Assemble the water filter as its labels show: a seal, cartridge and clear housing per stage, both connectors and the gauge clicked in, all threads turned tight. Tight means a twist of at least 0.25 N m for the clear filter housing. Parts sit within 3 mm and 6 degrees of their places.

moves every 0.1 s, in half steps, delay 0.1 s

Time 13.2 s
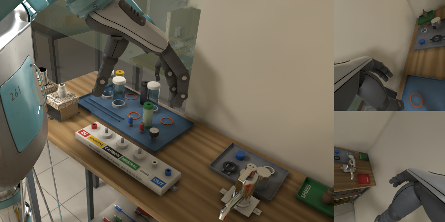C532 R493560349500600500600500503096t515488623i521606624m504606625e430548298 L514638525500600500402500480059t515490624i524416625m506416625e432549541

L518486522501498499500
hold
L500500500
L500500500
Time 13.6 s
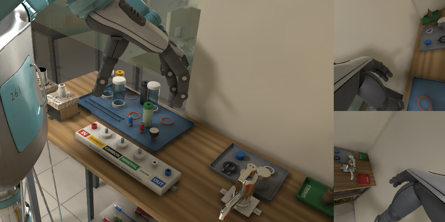C532 R493560349500600500600500503096t515488623i521606624m504606625e430548298 L517635529500600500402500479059t515490624i524416625m506416625e434547539

hold
R500506500e513514504 L500506500
R501520501e531550504 L500520500e499526507
R503536500e547580508 L500536500e499544510
R503544500e547588511 L503544500e499550510
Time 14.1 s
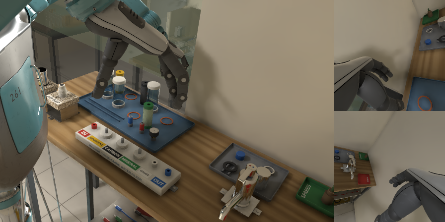C532 R493561349500600500600500503096t515488623i521606624m504606625e432552298 L517637529500600500402500479059t515490624i524416625m506416625e434550540

R500540500e544582514 L501540501e499546507
R497526500e542566517 L499526499e496534507
Re533540517 L497508500e496516504
L500498500
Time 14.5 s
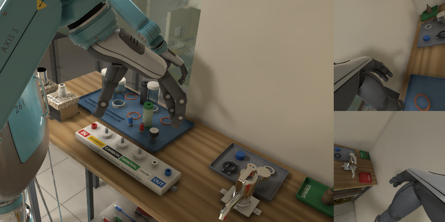C532 R493569349500600500600500503096t515488623i521606624m504606625e442569301 L517645529500600500402500479059t515490624i524416625m506416625e433559542

hold
hold
hold
R500496500 L500498500
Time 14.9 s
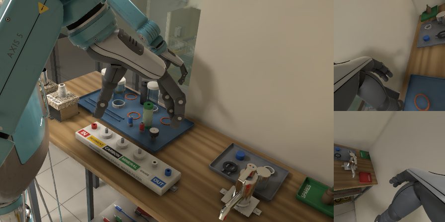C532 R493569349500600500600500503096t515488623i521606624m504606625e444571302 L517644529500600500402500479059t515490624i524416625m506416625e433559542

R499484499e512498508 L500484500e497486500
R497468500e512482511 L499466499e497468497
R499458501e506466508 L500456500e497458497
R500458500e497460503 L499460501e500458497
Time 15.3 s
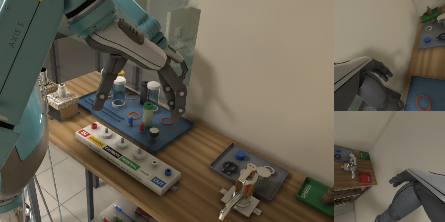C532 R492564349500600500600500503096t515488623i521606624m504606625e445569303 L517640529500600500402501479059t515490624i524416625m506416625e432556542

R501468499e497468500 L500470500e503466497
R503488500e499484501
hold
hold
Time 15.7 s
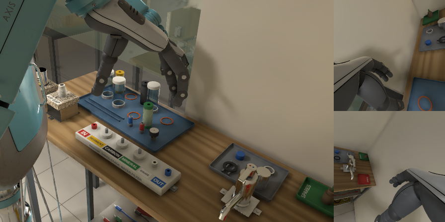C532 R493560349500600500600500503096t515488623i521606624m504606625e445563303 L517635529500600500402500479059t515490624i524416625m506416625e433549541

hold
hold
hold
L500522500
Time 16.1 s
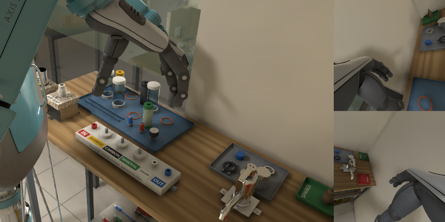C532 R493559349500600500600500503096t515488623i521606624m504606625e445563304 L517635529500600500402500479059t515490624i524416625m506416625e432550541

L500542500499500501500
L500550500
L500542500
L499526501
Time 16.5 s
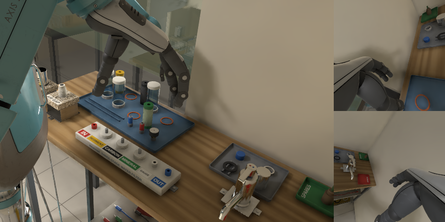C532 R493559349500600500600500503096t515488623i521606624m504606625e445563304 L517643529500600500402499479059t515490624i524416625m506416625e435553541

hold
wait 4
L501500499
hold
hold
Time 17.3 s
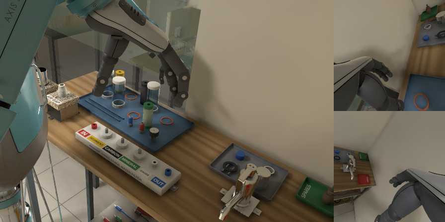C532 R493559349500600500600500503096t515488623i521606624m504606625e445563304 L517645529500600500402500479059t515490624i524416625m506416625e436555541

hold
L499500501
L495496512503498500500
L488490527503492500500
L479484546506486500500
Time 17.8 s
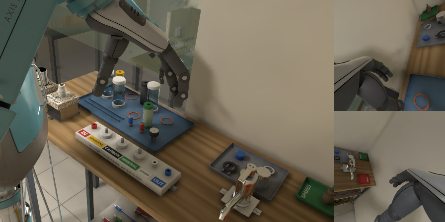C532 R493559349500600500600500503096t515488623i521606624m504606625e445563304 L517644530500600500402500478059t515490624i524416625m506416625e435555541

L467478565510480501500e465490520
L458474578510474501500e454486523
L447474587510470501500
L434478589510466501500
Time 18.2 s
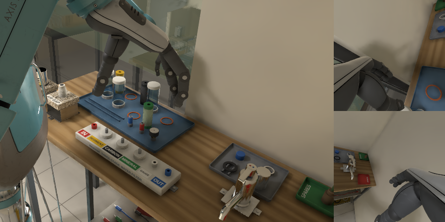C532 R493559349500600500600500503096t515488623i521606624m504606625e445563303 L510640542499600506406501465059t515490624i524416625m506416625e428553545

L426482584509462502500
L420488573507462504500
L418498557504460504500
L420508540501462501500
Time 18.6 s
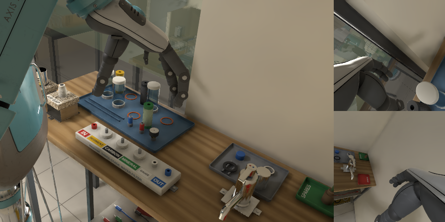C532 R493559349500600500600500503096t515488623i521606624m504606625e445563303 L495636560496599511418503442059t515490624i524416625m506416625e412556552

L427516520499464501500
L438522497496466502500
L452524478496470502500e466566507
L466522460494476500500e477578501
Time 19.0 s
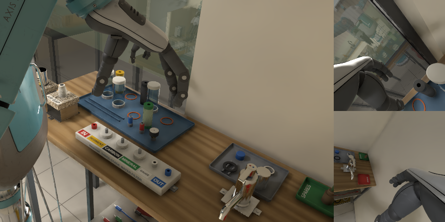C532 R493559349500600500600500503096t515488623i521606624m504606625e445563303 L480639565493599508436502423059t515490624i524416625m506416625e400567556

L479520449493480499500e493584496
L493514439494484497500e504578493
L506506432496490496500e516574488
L511498429497492494500e523564486
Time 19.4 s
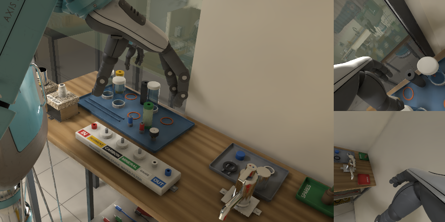C532 R493559349500600500600500503096t515488623i521606624m504606625e445563303 L475643554493600503449499414059t515490624i524416625m506416625e397583556

L516492433497494494500e530554485
L516488441497496494500e530544485
L515488451498498496500e526536486
L511488461498500496500e522524488
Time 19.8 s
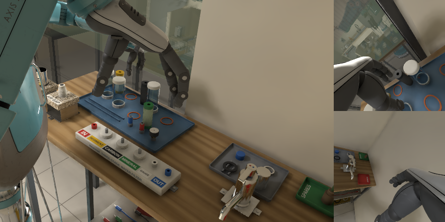C532 R493559349500600500600500503096t515488623i521606624m504606625e445563303 L478642540498600500453499412059t515490624i524416625m506416625e403595553

L509492473500500497500e517516491
L505496486
L503498494
hold
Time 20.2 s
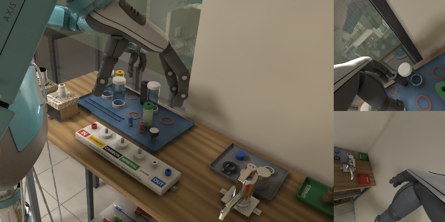C532 R493559349500600500600500503096t515488623i521606624m504606625e445563303 L480640534500600500453500412059t515490624i524416625m506416625e407599551

hold
L500516500
L500536500499500499500
L500566500
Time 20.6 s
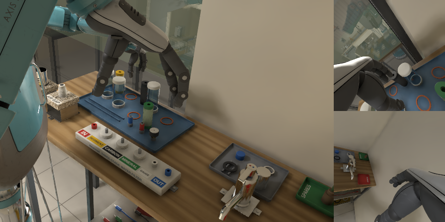C532 R493559349500600500600500503096t515488623i521606624m504606625e445563303 L481641534500600500453500412059t515490624i524416625m506416625e407599551

L500592500
L499606501
L499610499
L499608499
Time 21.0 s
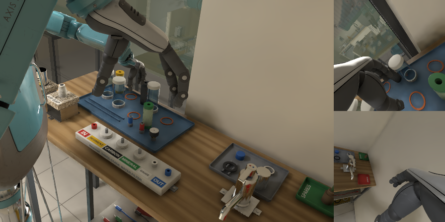C532 R493559349500600500600500503096t515488623i521606624m504606625e445563303 L481658534500600500453500412059t515490624i524416625m506416625e405606548

L499604499
L500582500e501532482
L500558500
L500528500
